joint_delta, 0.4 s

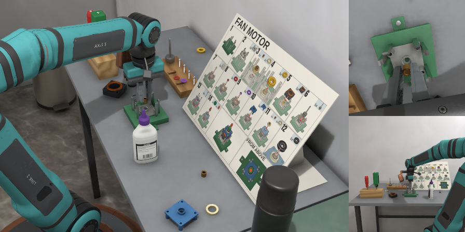R joints -13 -23 129 0 75 -61, 399 78 77, 0 0 -100, -96 28 0, 13. Camera -248 -828 889, 50 60 -62, 77 -64 0

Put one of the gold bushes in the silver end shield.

R500502509501489500487
